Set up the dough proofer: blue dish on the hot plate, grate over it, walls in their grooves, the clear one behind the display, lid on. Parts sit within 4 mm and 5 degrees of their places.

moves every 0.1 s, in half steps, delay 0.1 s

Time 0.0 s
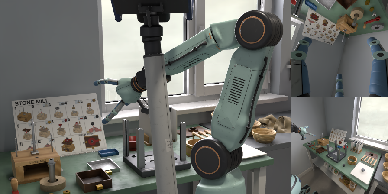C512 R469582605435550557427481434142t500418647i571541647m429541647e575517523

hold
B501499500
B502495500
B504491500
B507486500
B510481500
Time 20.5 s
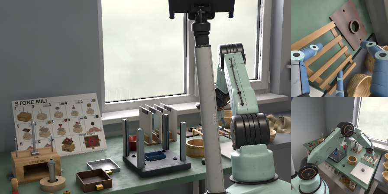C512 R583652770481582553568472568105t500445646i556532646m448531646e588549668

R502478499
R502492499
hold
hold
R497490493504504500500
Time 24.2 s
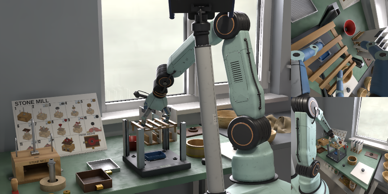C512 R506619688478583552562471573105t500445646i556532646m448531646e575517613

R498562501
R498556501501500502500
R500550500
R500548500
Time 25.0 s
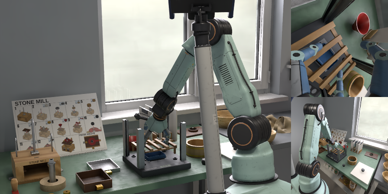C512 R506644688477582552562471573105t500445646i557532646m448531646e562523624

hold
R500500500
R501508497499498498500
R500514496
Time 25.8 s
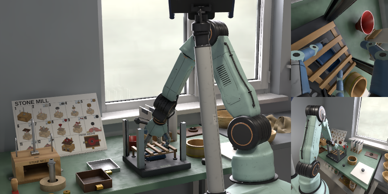C512 R506648687477583551561471574105t500445646i557532646m448531646e560524626

R500508500
hold
hold
Rt500498500m501498500
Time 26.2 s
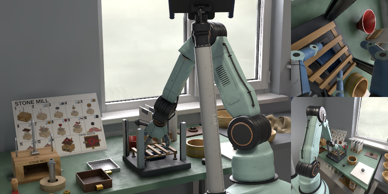C512 R506650687478583551561471573105t500445646i557532646m448531646e559525627

R501498497t500499500m500499500
R504484490i501501500m499500500
R509468479t500499500i503502500m498501500
R513458473t500497500m497502500
R513460473t500494500i499500500m496502500
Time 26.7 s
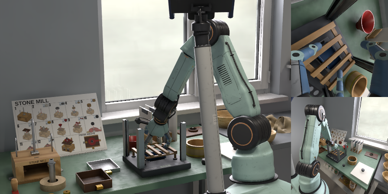C512 R507646685477583551561471574108t500443646i557533646m447532646e562523624

R507476484t500494500i498499500
Rm499500500
R500500500
Rt500499500
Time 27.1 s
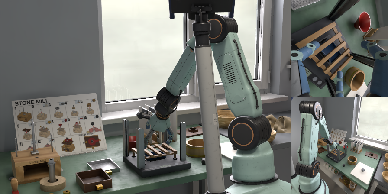C512 R508641681477583552561471573114t500436646i557533646m444533646e567520619

R500498500t500507500i495497500m506496500
R497490508500500506500t500512500i489494500m511493500
R493480516501500513500i489494500m511493500
R491466525499500520500i489494500m511493500
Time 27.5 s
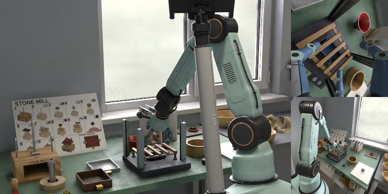C512 R508640682476582552562472574103t500442646i552531646m449530646e568520619

R487456536497500525500t500503500i489494500m511493500
R482450546494500528500t500503500i490494500m511494500
R477444555490500528500t500506500i490494500m510494500
R477444564487502525500t500510500i490494500m510494500
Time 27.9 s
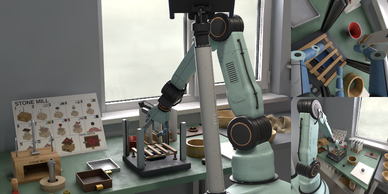C512 R505631689462578550566485574078t500449646i539523646m462522646e572518618

R477446570484506519500t500512500i490494500m510494500
R477448576482508514500t500512500i490494500m509495500
R480452582482510508500t500512500i496497500m504498500
R485460584484512502500t500512500i496497500m503498500
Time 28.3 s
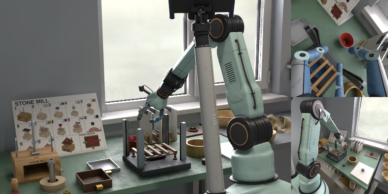C512 R499619704452577542569504572052t500461646i528516647m473515646e572519622

R493468587486514497500t500505499i492495498m508496498
R500474589489516494500t500503500i498499500m502499500
R503480592490518491500t500507498i492496497m508496497
R508488592491520489500t500516495i483491492m516491492
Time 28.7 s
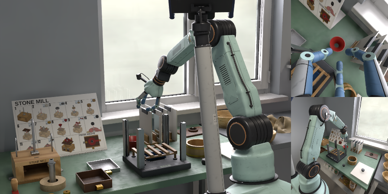C512 R498612723457582538576511564036t500471646i522512646m479512645e567525632

R512492592492520486500t500501500i498499500m501499500
R513498590493522483500t500495502i507504503m492504503
R515504589495522483500
R512514577498520486500
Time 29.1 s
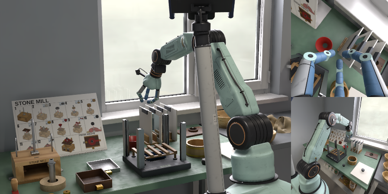C512 R501610744472589536586506550025t500477645i516510644m483510644e560535647

R510522565501516487500
R502526542501510491500
R497528523
R495518509
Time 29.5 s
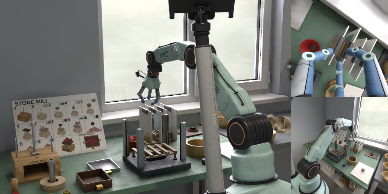C512 R503615757485592537592498540038t500473646i523513646m477513646e554549658

R499506503503500501500
hold
hold
R495516504
